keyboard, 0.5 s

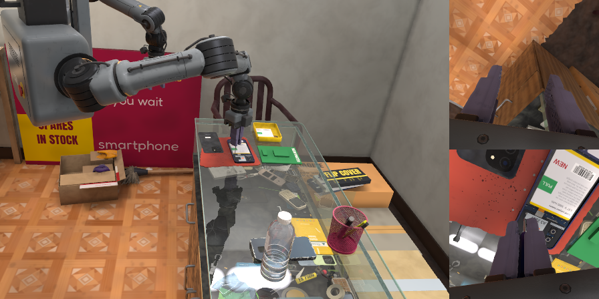R 105 693 1267, 0 100 0, 70 0 72, 9. L -235 661 1649, 0 100 -1, 83 0 56, 50. Base. Camera 1723, 5 50 87, 100 -9 0

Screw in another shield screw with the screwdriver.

R> f11 w2 q8 x9
